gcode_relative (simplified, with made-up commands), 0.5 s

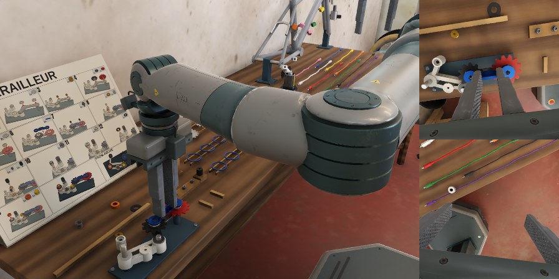R 326 -500 1009, 0 0 -100, -56 -83 0, 128. L 424 601 852, 0 0 -100, 0 -100 0, 25. Base. Camera 3 1075 1323, 49 -74 -46, -83 -56 0

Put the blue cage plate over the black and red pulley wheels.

T2 G91 G1 X0.0 Y-0.4 Z-3.7 A0.0 B0.0 C0.0 S20.3
